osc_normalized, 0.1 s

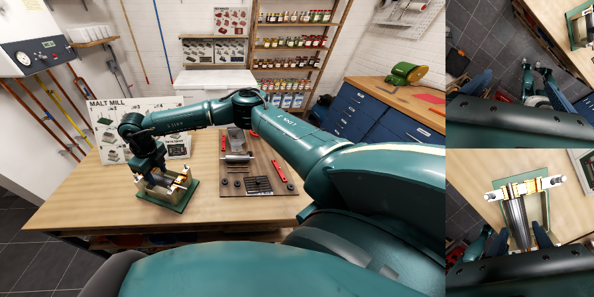R 494 -18 124, 1 0 -100, 63 -77 1, 51. L 298 271 368, 0 0 -100, 0 -100 0, 110. Base. Head -32 43. Camera 100 -44 555, 62 -39 -68, -53 -85 0

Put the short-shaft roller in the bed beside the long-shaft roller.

[-0.001, -0.077, 0.100, 0.001, -0.002, 0.023, 0.08, 0.000, 0.000, 0.000, 0.000, 0.000, 0.000, -1.00, 0.000, 0.000, 0.000, 0.000, 0.000]
